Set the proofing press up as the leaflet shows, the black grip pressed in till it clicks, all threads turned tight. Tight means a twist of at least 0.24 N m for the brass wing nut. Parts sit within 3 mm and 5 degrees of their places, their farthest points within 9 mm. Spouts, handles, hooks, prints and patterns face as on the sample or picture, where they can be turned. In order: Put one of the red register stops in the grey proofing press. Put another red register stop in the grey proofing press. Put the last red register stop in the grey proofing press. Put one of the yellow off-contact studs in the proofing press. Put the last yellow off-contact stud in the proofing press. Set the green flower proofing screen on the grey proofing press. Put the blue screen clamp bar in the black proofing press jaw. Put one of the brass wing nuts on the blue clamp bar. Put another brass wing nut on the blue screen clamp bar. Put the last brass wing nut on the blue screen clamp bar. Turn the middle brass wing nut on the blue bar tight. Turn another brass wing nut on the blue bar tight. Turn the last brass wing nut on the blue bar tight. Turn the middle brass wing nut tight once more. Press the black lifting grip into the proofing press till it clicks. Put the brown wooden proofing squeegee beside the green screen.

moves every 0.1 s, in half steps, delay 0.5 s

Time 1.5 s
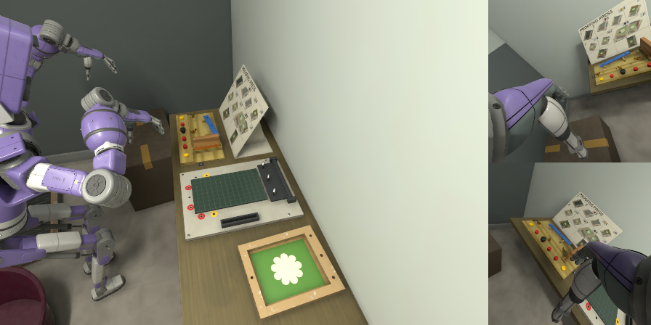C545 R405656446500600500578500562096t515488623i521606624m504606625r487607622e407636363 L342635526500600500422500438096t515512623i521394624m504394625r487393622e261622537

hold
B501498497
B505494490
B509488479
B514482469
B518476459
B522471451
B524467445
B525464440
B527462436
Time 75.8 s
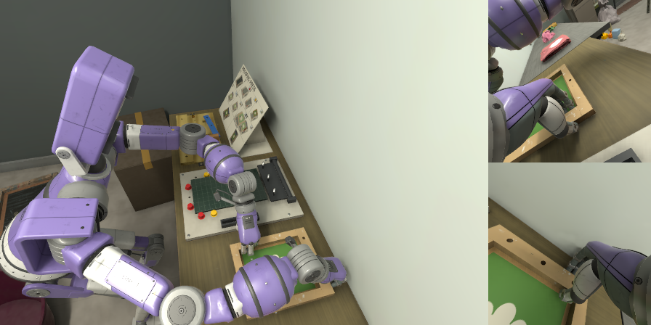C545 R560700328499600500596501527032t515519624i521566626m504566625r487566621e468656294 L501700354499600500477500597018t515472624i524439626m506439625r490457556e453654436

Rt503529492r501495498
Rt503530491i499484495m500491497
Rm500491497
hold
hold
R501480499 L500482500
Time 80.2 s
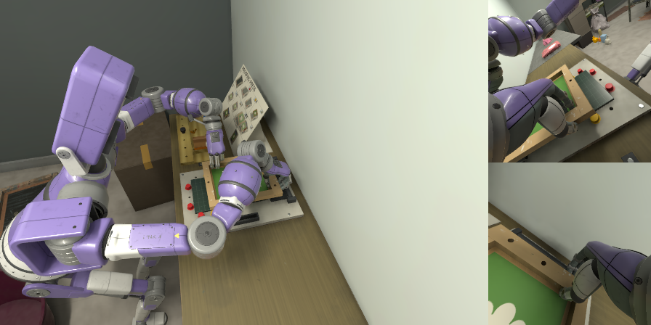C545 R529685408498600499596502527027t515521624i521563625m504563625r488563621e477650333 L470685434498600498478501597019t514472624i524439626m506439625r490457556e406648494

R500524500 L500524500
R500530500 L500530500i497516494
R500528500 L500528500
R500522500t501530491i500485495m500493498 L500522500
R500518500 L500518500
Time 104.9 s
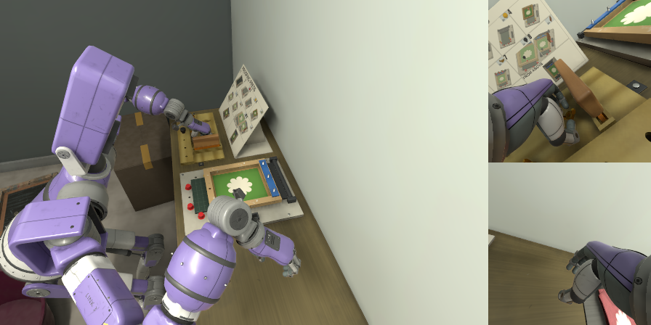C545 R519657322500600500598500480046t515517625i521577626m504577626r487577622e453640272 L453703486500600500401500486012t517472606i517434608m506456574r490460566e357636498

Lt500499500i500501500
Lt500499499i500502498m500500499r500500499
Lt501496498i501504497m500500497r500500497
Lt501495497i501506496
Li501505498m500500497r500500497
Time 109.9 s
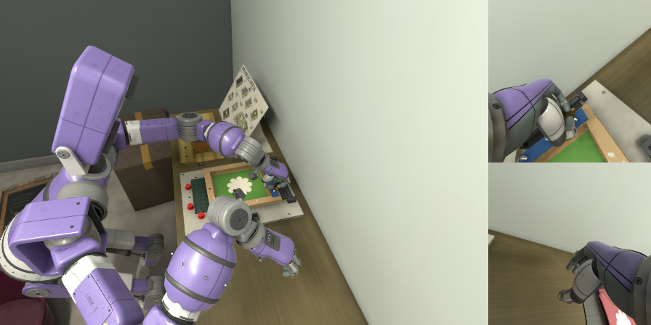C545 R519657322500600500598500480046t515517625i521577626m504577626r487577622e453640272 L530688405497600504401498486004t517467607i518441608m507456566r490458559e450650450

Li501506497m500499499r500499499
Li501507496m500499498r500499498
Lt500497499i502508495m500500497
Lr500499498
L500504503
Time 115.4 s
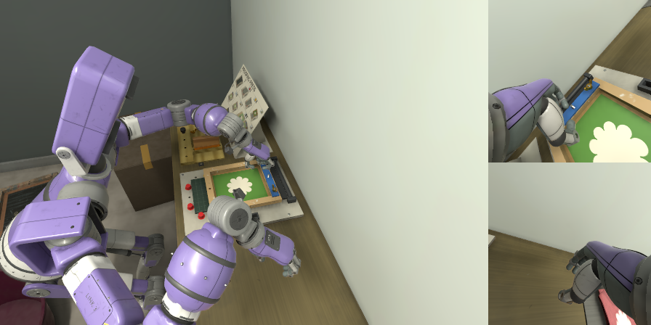C545 R519657322500600500598500481046t515517625i521577626m504577626r487577622e453640272 L510680427498600504401498513015t517474606i517432607m507457574r490460566e430650479

L428484586497532503500
L428484586497530503500
L426486587499530501500
L426494585499530501500
L426502585499530501500
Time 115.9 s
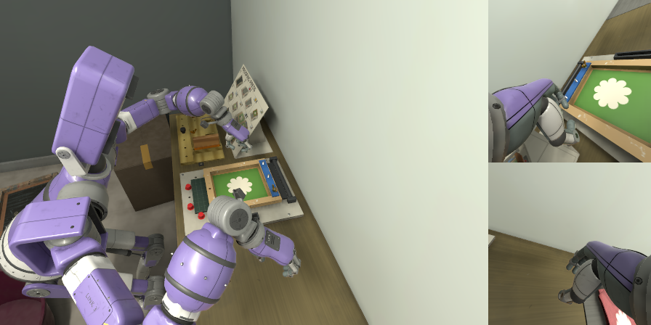C545 R519657322500600500598500481046t515517625i521577626m504577626r487577622e453640272 L491675449500600504408498539015t517474606i517432607m507457574r490460566e405648495

L426514585499532501500
L429526582499532501500
L432540576499532501500
L432550576499532501500
L435554573499530501500
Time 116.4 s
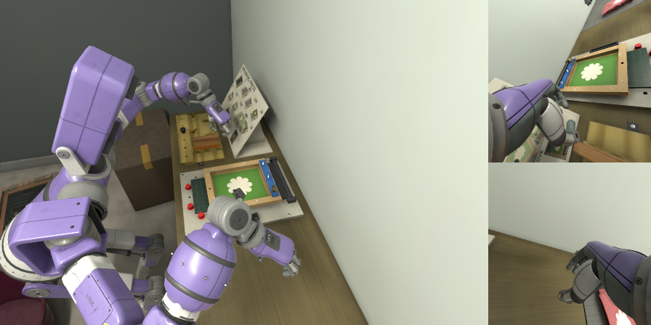C545 R519657322500600500598500480046t515517625i521577626m504577626r487577622e453640272 L471673470500600503422498562015t517474606i517432607m507457574r490460566e383644500

L439554572499530501500
L439556569500530500500
L443556565500528500500
L459548547501518501500
L477538525501510501500
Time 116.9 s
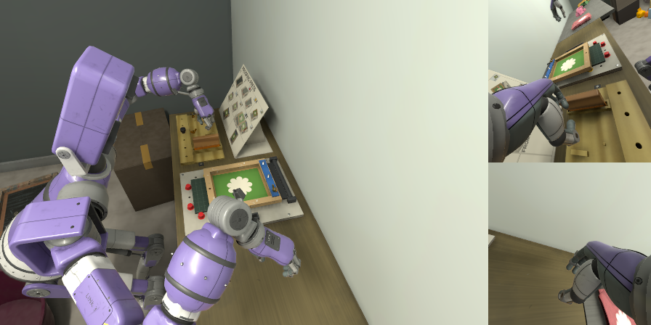C545 R519657322500600500598500480046t515517625i521577626m504577626r487577622e453640272 L452682491500600501442499582015t517474606i517432607m507457574r490460566e369641500

L490522510
L497510503
hold
hold
L500512500
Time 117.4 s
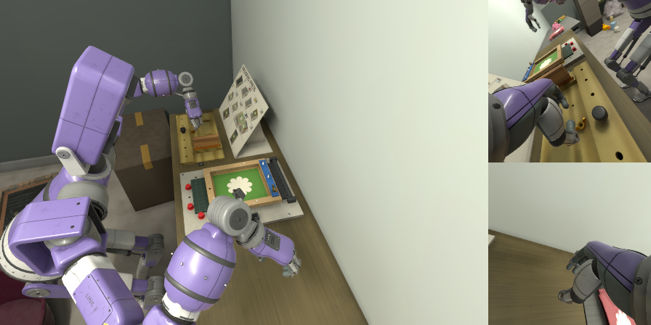C545 R519657322500600500598500480046t515517625i521577626m504577626r487577622e453640272 L439695506500600500461500592015t517474606i517432607m507457574r490460566e368642500

L501524501500502500500
L501530501
L500526500
L499516499
hold
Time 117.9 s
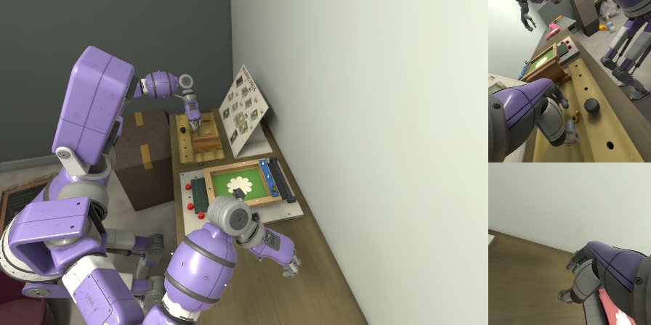C545 R519657322500600500598500480046t515517625i521577626m504577626r487577622e453640272 L438698507500600500462500593015t517474606i517432607m507457574r490460566e368642500

hold
hold
Lt501495500i501505500
hold
Li500505500
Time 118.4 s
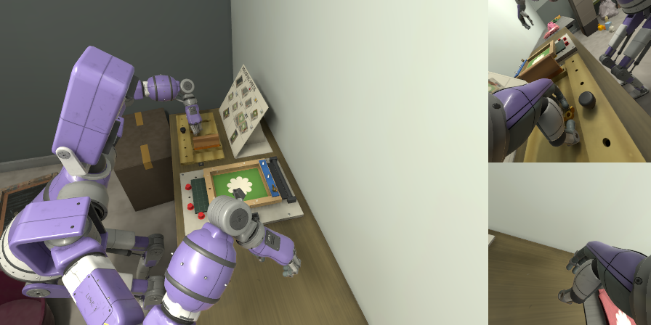C545 R519657322500600500598500480046t515517625i521577626m504577626r487577622e453640272 L438703507500600500463500593015t517474606i517432607m507457574r490460566e369643500

Lt500498500i500505500
Li500505500
Lt500498500i501505500
Lt500497500i501505500
Lt500499500i500501500
Lt500499499i500502499
Lt500496497i500504497m500500497r500500497
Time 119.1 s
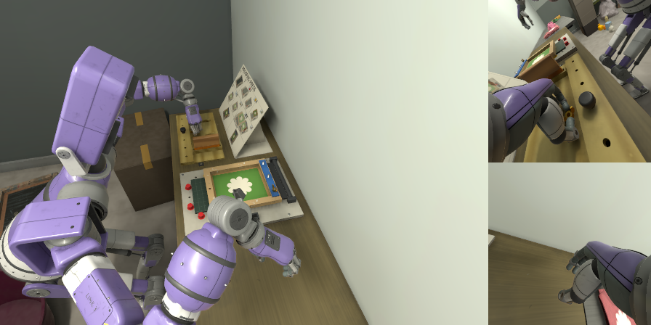C545 R519657322500600500598500480046t515517625i521577626m504577626r487577622e453640272 L438703507500600500463500593007t518469606i518438608m507457574r490460566e368643500

Lt501495497i501505497
Lm500500497r500500497
Lt500494498i501507497m500500497r500500497
Lm500500497
Lm500500497r500500497
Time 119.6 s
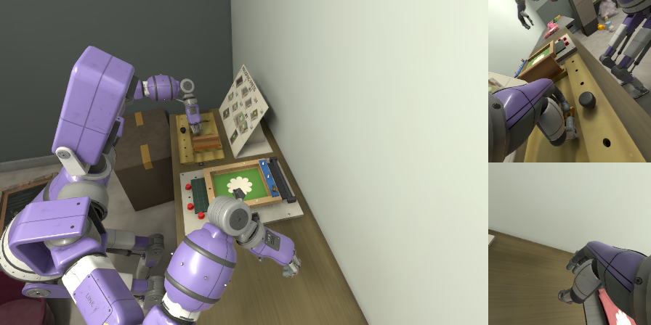C545 R519657322500600500598500480046t515517625i521577626m504577626r487577622e453640272 L438703507500600500463500593004t518468606i518441608m507457573r490460565e368643500

Lm500500497r500499497
hold
L501492499m500500497r500499497
L507472496
L520452483500496500500
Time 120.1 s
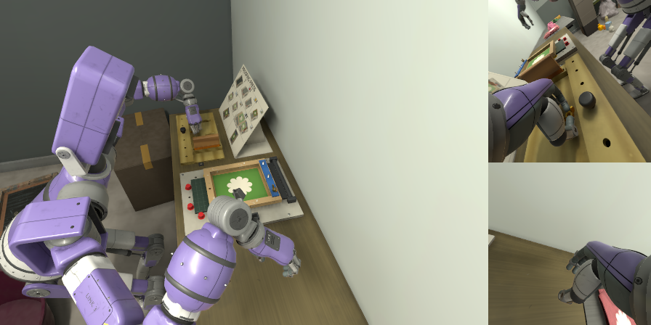C545 R519657322500600500598500480046t515517625i521577626m504577626r487577622e453640272 L438703507500600500463500593003t518467606i518441608m507456568r490460561e368643500

L538442462500488500500m500499498r500499499
L555440445500484500500
L565438438500482500500
L568438435499480499500e535502504
L567440434499480499500
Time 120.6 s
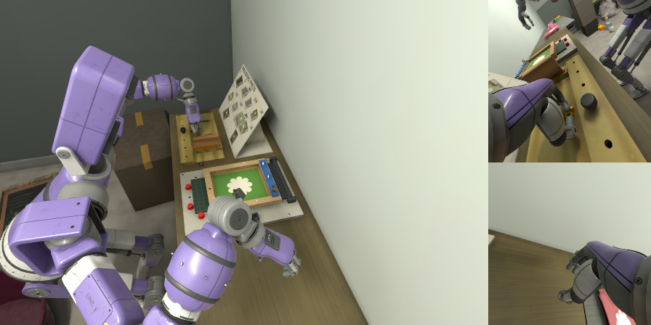C545 R519657322500600500598500480046t515517625i521577626m504577626r487577622e453640272 L439699506500600500463500593003t518467607i518441608m507456564r490459557e369643500

L569442431500480500500
L572448428500480500500
L575458428500480500500
L575472425499480499500
L578488422499480499500
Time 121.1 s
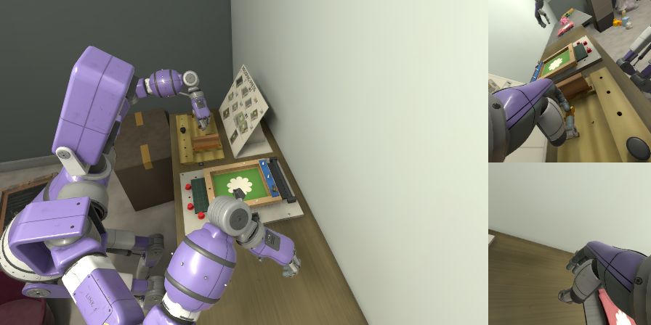C545 R519657322500600500598500480046t515517625i521577626m504577626r487577622e453640272 L455683492500600500449500586004t518467607i518441608m507455563r490458556e376643500

L577502424500480500500e571504483
L579512421500482500500
L577518421500482497500
L577522421500480497500t500495497i501508495r500499500
L577522421500480500500
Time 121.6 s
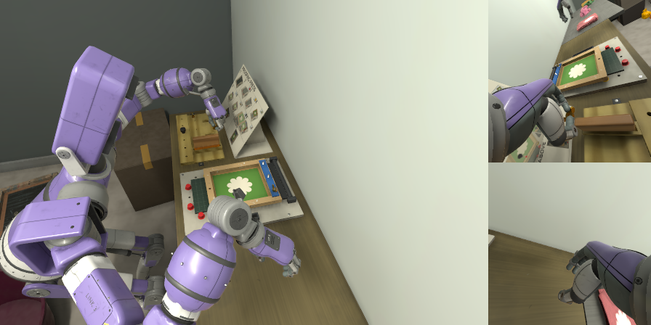C545 R519657322500600500598500480046t515517625i521577626m504577626r487577622e453640272 L474672473499600500434500576004t518467607i518441608m507455563r490458556e393646498

L577520424500482500500
L579522421501482499500
L579522421501480499500e575500445
L577522421499480499500e571498441
L571522427500482497500
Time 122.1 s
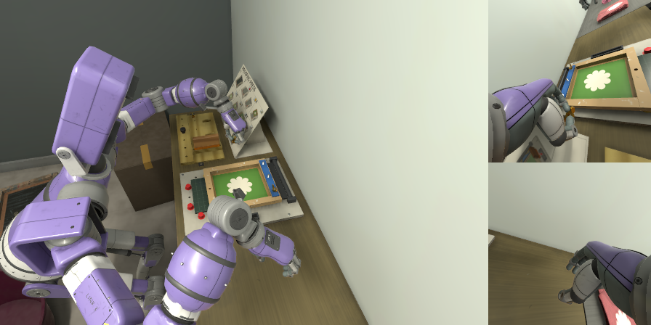C545 R519657322500600500598500480046t515517625i521577626m504577626r487577622e453640272 L495676453499600500422499563004t518467607i518441608m507455563r490457556e413649491

L567522434501484499500
L552524451501486499500
L533526468
L514524486500496500500
L506512497
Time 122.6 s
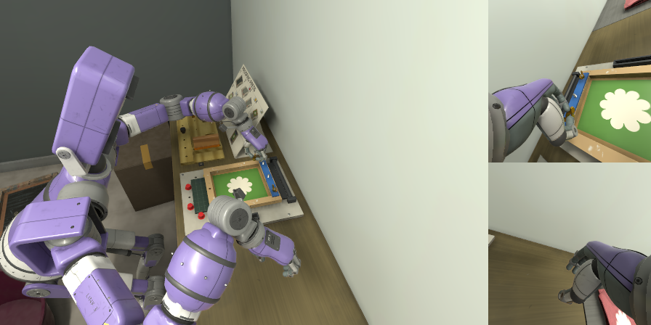C545 R519656322500600500598500480046t515517625i521577626m504577626r487577622e453640272 L515681432499600500413499549004t518467607i518441608m507455563r490457556e433649476

hold
hold
hold
L499500501497500500500
L499502501496500501500
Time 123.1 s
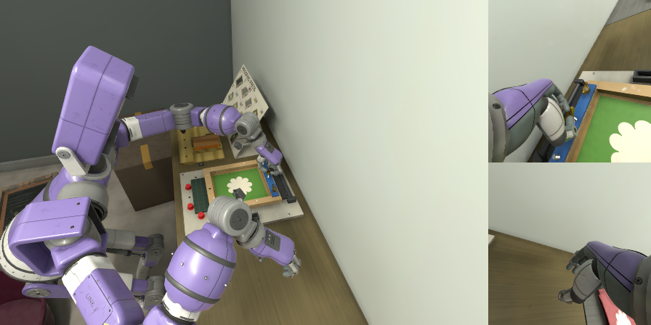C545 R519657322500600500598500480046t515517625i521577626m504577626r487577622e453640272 L525687422499600500409499542004t518467607i518441608m507455563r490457556e440651468

L499502501497500503500
L500504500497500503500
L500502500496500504500
L500504503
L499506501
L500510500
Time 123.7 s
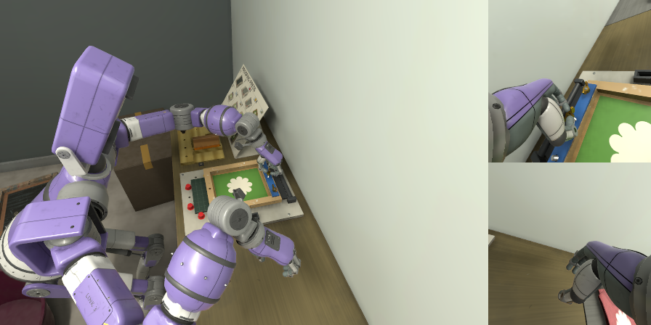C545 R519657322500600500598500480046t515517625i521577626m504577626r487577622e453640272 L525687423499600499409499542004t518467607i518441608m507455563r490457556e439651468

L500508500
hold
hold
hold
L500504500
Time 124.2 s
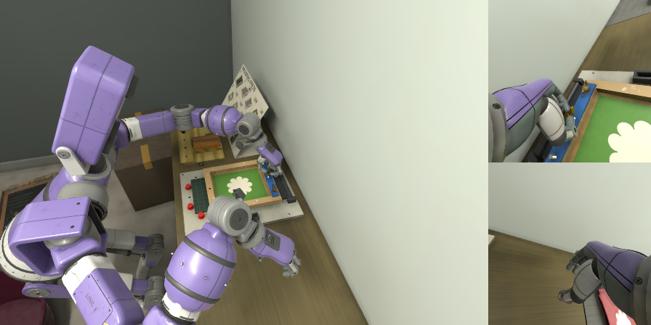C545 R519657322500600500598500480046t515517625i521577626m504577626r487577622e453640272 L525688423497600497409498542004t518467607i518441608m507455563r490457556e440652468

L500508500
hold
Lt500495498i502508496
hold
hold
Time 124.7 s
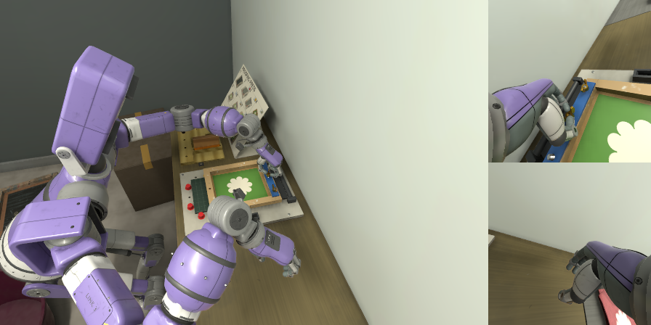C545 R519657322500600500598500480046t515517625i521577626m504577626r487577622e453640272 L525690423496600497409498542004t518467607i518441608m507455563r490457556e439653468

Lt500498499i500504498
Lt499500500i499500500
Lt500501500i499499500
Lt500502500i500498500
Lt501503501i500498500
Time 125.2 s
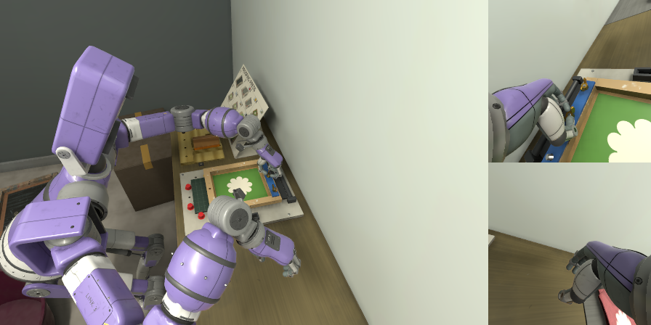C545 R519657322500600500598500480046t515517625i521577626m504577626r487577622e453640272 L525690423496600497409498542004t518467606i519441609m507455563r490457556e439653468

Lt500504500i500497500
Lt500506500i499493499m500501504r500502504
Lt499504500m500502507r500501505
Lm500502507r500501505
Lm500500506r500501505
Lm500499505r500501505
Lr500501504
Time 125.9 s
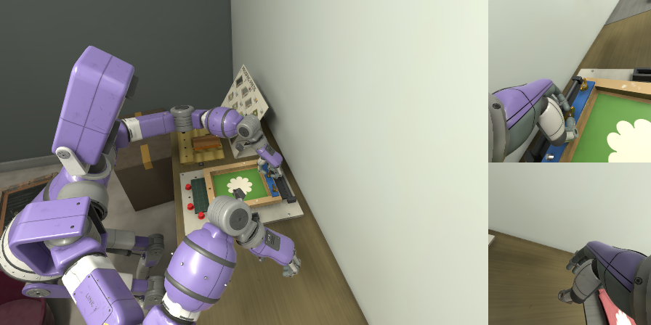C545 R519657322500600500598500480046t515517625i521577626m504577626r487577622e453640272 L525690423496600497409498542009t518471607i518438609m507455563r490457556e439653468

Lr500501502
hold
hold
L497482503t499505500i499495500
L489464511t498510501i499490500
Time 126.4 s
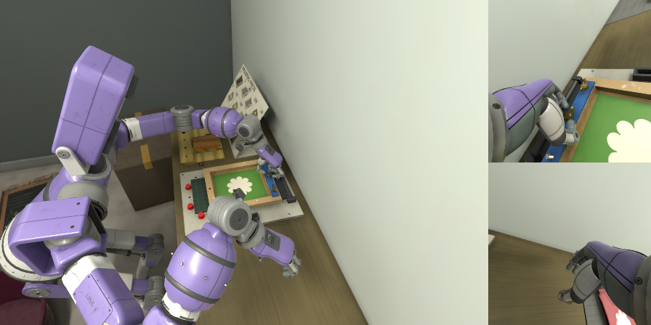C545 R519657322500600500598500480046t515517625i521577626m504577626r487577622e453640272 L525690423496600497409498542015t517474607i517432608m507457573r490459564e439653468

L469462534500506497500
L448474558503512494500t499505500e449492562
L432484573507516493500e432494573
L428488578507516493500t501500499e428496569
L426492579506516494500e421500565
L425490580506516494500e415498559
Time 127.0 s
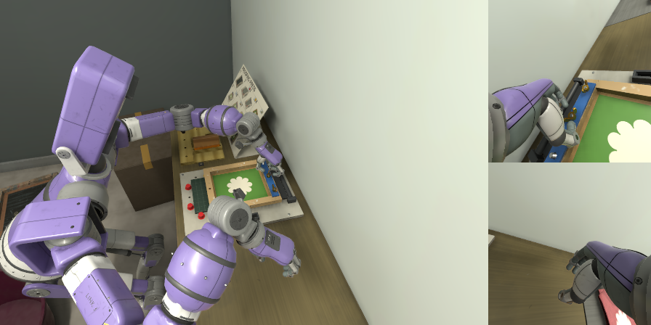C545 R519657322500600500598500480046t515517625i521577626m504577626r487577622e453640272 L523686424497600497409498542025t516481608i516425608m507456574r490460566e437651471

L426490579506516494500e414494552
L425490580507516493500
L425492580506516494500
L425490583506516494500
L425492583506516494500
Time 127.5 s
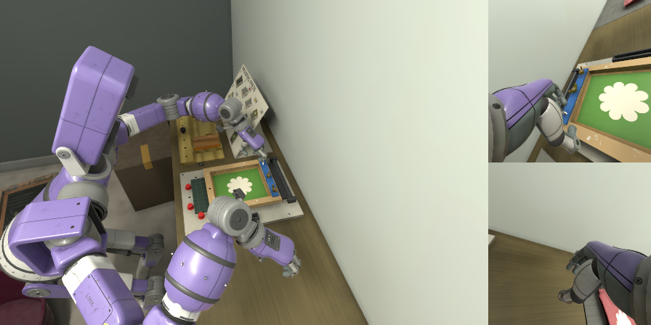C545 R519657322500600500598500481046t515517625i521577626m504577626r487577622e453640272 L506682443504600502416502554029t516483607i516422608m507456574r490460566e417650489

L428494583507516493500
L430498583507516493500
L433504586507516493500
L436510589506516494500
L436514592506516494500
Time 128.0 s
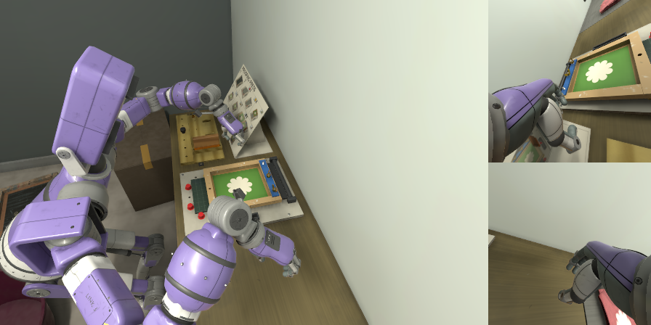C545 R519657322500600500598500481046t515517625i521577626m504577626r487577622e453640272 L486679465511599507425504566029t516483607i516422608m507456574r490460566e392648499

L439518592507516493500
L443522590507516493500
L443524593509518494500
L445522592509516494500
L442522595507516493500
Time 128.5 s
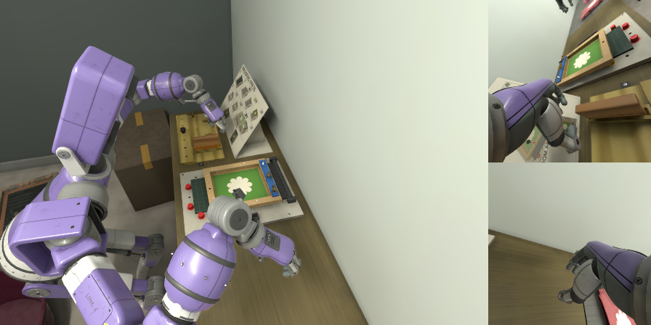C545 R519657322500600500598500480046t515517625i521577626m504577626r487577622e453640272 L468680487519598511435504576029t516483607i516422608m507456574r490460566e371642500

L442522592507516493500
L443524593507516493500
L445524592507516493500
L446524588507516493500
L450526580509514494500
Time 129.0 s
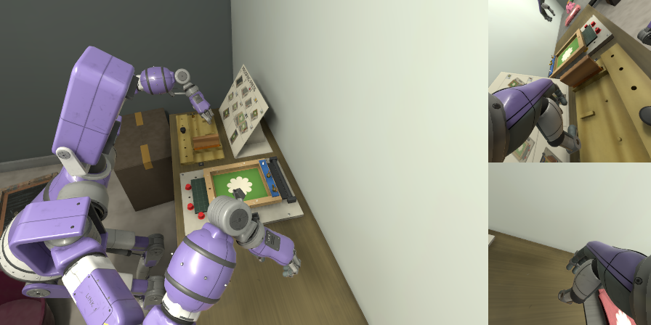C545 R519657322500600500598500480046t515517625i521577626m504577626r487577622e453640272 L451686513528595513448503586029t516483607i516422608m507456574r490460566e362638499

L466528556507510496500
L480528534504506499500
L491518514
hold
hold
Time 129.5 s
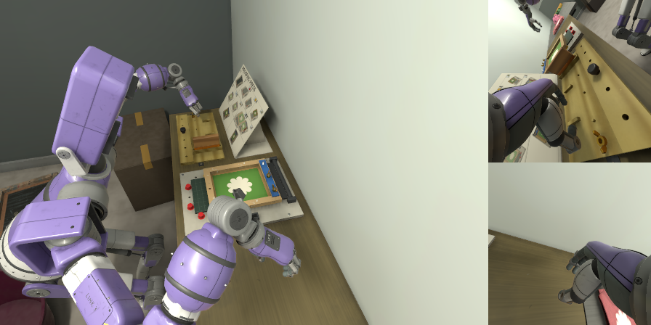C545 R519657322500600500598500480046t515517625i521577626m504577626r487577622e453640272 L438691535536592514460502592029t516483607i516422608m507456574r490460566e366641500

hold
L503512500500494500500
L503524500500490500500
L501528499500492500500
L499526499
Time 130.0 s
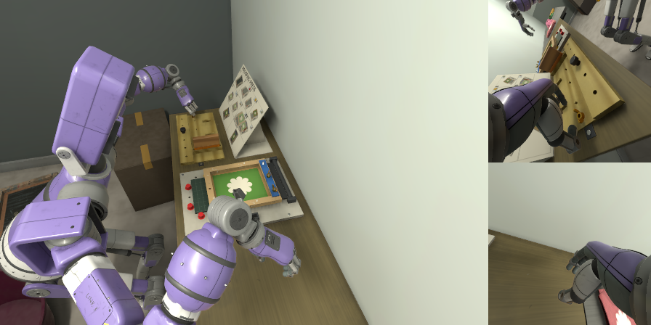C545 R519657322500600500598500480046t515517625i521577626m504577626r487577622e453640272 L434695541538591515464500593029t516483607i516422608m507456574r490460566e369643500

L499518499
hold
hold
hold
Lt500495500i500505500
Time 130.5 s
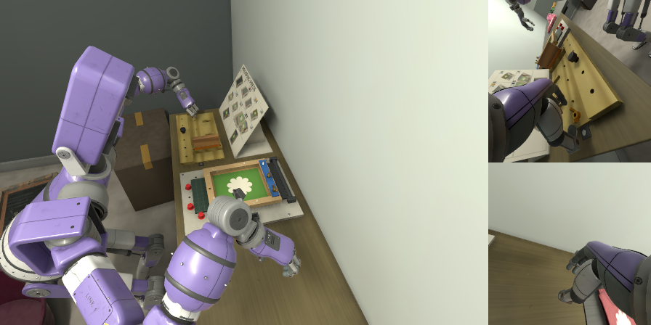C545 R519657322500600500598500480046t515517625i521577626m504577626r487577622e453640272 L434700541537591517459500591029t516483607i516422608m507456574r490460566e367643500

hold
Lt501495500i501505500
Li501505500
Li501505500
Lt500499500i500505500
Lt499503499i500501499
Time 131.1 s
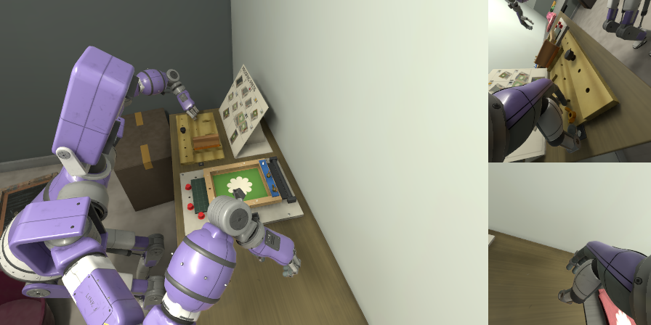C545 R519657322500600500598500480046t515517625i521577626m504577626r487577622e453640272 L434701541537591517459500591024t516480607i516426608m507456574r490460566e367643500

Lt499500499i500502499m500500499r500500499
Lt500496498i501504498m500500497r500500497
Li501505498
Lm500500497r500500497
Lt500495499i501507498m500500497r500500497
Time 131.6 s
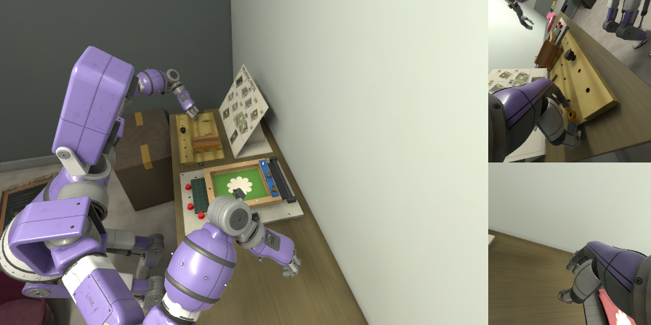C545 R519657322500600500598500480046t515517625i521577626m504577626r487577622e453640272 L434701541537591517459500591020t517479607i517431608m507456574r490460566e367643500

Lm500500497
Lm500500497r500500497
Lm500500497r500499497
L501490499
L506474494m500500497r500499498
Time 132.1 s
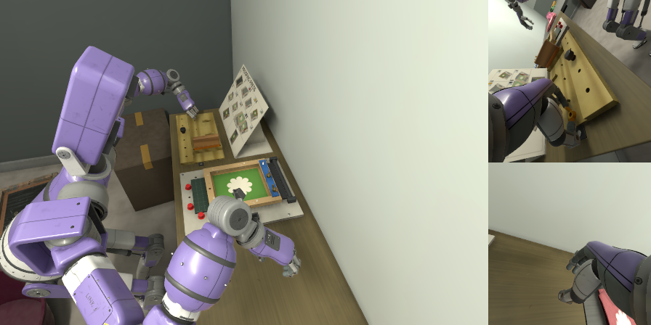C545 R519657322500600500598500480046t515517625i521577626m504577626r487577622e453640272 L434701541537591517459500591018t517477606i517432607m507456570r490460562e367643500

L518464476500494500500
L535464451500486500500
L551470429500482500500m500499498r500499499
L560476418500480500500
L565478413499480499500
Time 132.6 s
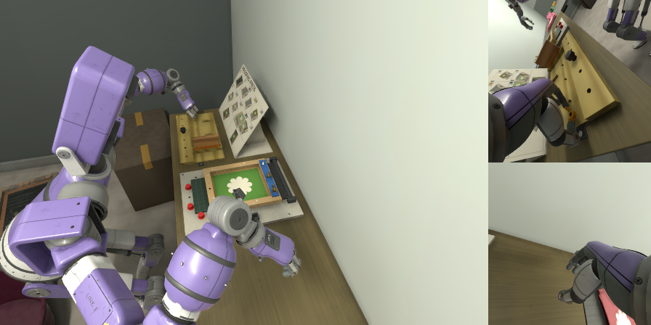C545 R519657322500600500598500480046t515517625i521577626m504577626r487577622e453640272 L435699540537591517459500591017t517476607i517432608m507456566r490459558e367642500

L565478413499480499500
L564478414499480499500
L564478411499480499500
L565478413500480500500
L565478413500478500500
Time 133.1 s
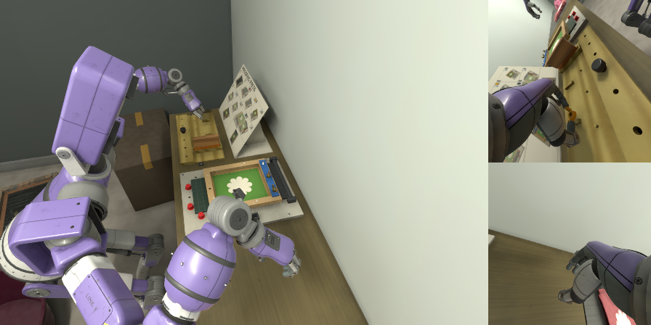C545 R519657322500600500598500480046t515517625i521577626m504577626r487577622e453640272 L448692523533592522445499584018t517476607i517432608m507455563r490458556e359635498

L564480414499478499500
L564480414499478499500
L564478414499478499500
L565478413499478499500e583548499
L565478415500478500500e595540493
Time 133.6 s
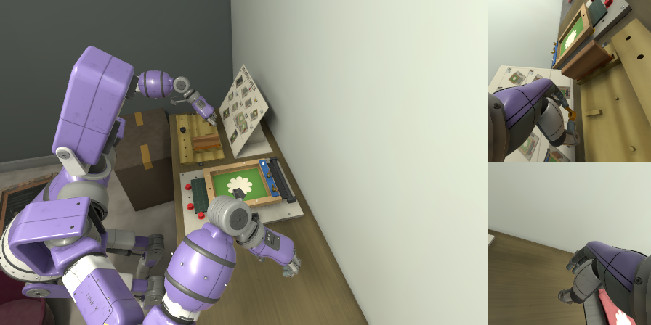C545 R519657322500600500598500480046t515517625i521577626m504577626r487577622e453640272 L465686501529591529431499572018t517476607i517432608m507455563r490458556e363638499

L564478417500480500500e603538485
L567482414500480500500
L568486415501478499500
L572492417501478499500
L577498421500478500500
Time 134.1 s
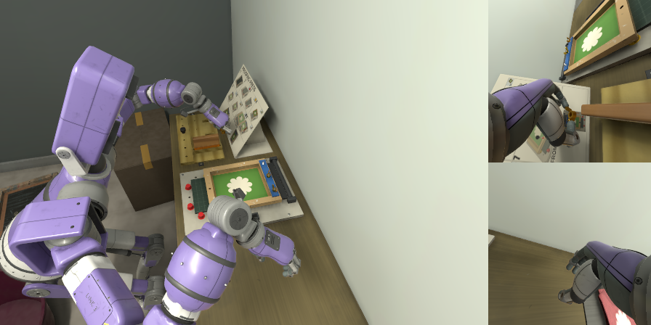C545 R519657322500600500598500480046t515517625i521577626m504577626r487577622e453640272 L481680479523592533418500558018t517476607i517432608m507455563r490458556e383650500

L579508430500478500500
L584516431500478500500
L578522439501482499500
L572526445500484497500
L555528462500486497500e547502451
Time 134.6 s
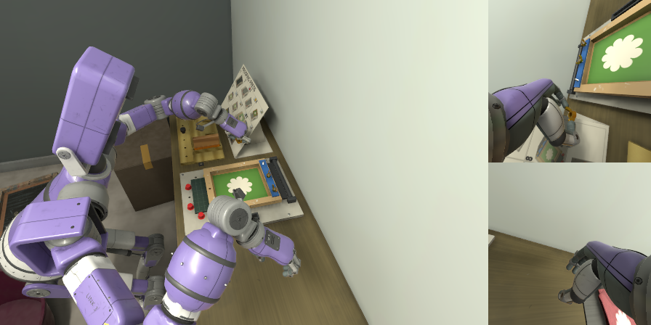C545 R519657322500600500598500480046t515517625i521577626m504577626r487577622e453641272 L500677458516591537409500541018t517476607i517432608m507455563r490458556e413658490

L534528477500492500500
L514522492
L504512499
hold
hold
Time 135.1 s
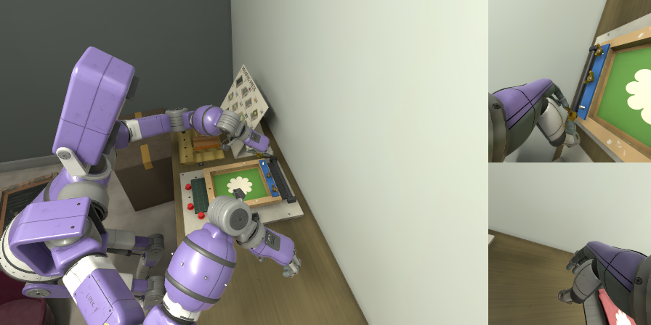C545 R519657322500600500598500480046t515517625i521577626m504577626r487577622e453641272 L519683442510591539403500525018t517476607i517432608m507455563r490458556e434660473

hold
L499502501499500499500
L499502501496500499500
L500504503493500499500
L501504501493500499500
L499504501493500499500
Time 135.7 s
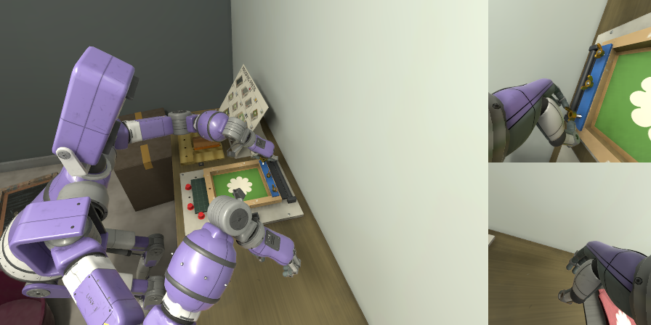C545 R519657322500600500598500480046t515517625i521577626m504577626r487577622e453641272 L521685441510591539403500524018t517476607i517432608m507455563r490458556e435661471

L499504501
L499508501496500499500
L500510500
hold
L501504499
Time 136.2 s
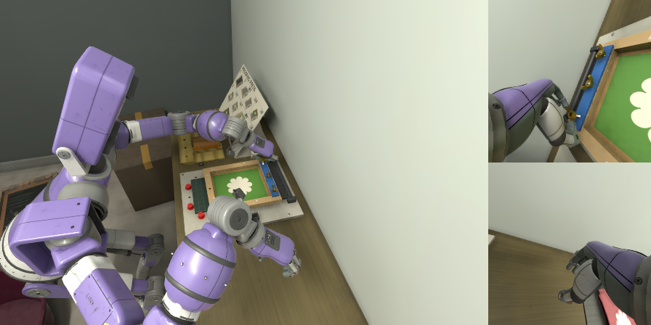C545 R519657322500600500598500480046t515517625i521577626m504577626r487577622e453641272 L521686442511593535403502524018t517476607i517432608m507455563r490458556e433662472

hold
hold
L500504500
L500508500
hold
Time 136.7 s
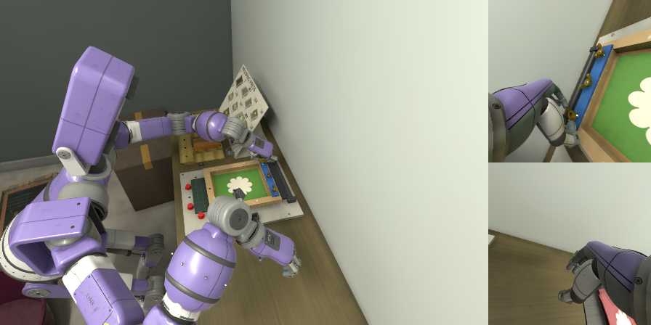C545 R519657322500600500598500480046t515517625i521577626m504577626r487577622e453641272 L521688442512594533403504524018t517476607i517432608m507455563r490458556e433663473

hold
hold
Lt500497499i501506498r500499499
Lt500499500i500502500r500499500
Lt500501500i500499500r500501500
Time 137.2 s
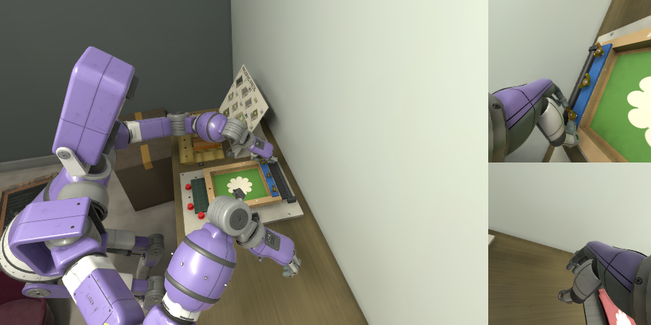C545 R519657322500600500598500480046t515517625i521577626m504577626r487577622e453641272 L521689442511594533403503524018t517476607i517432608m507455563r490458556e432664472

Lt500502500r500501501
Lt500502499i500498499
Lt500503500i500498500
Lt499506500i499493500m500500502r500500501
Lt499505500i499494500m500501506r500501505
Lt499502500r500501505
Lm500500506r500501506
Lm499500506r500501505
hold
Lm500500503
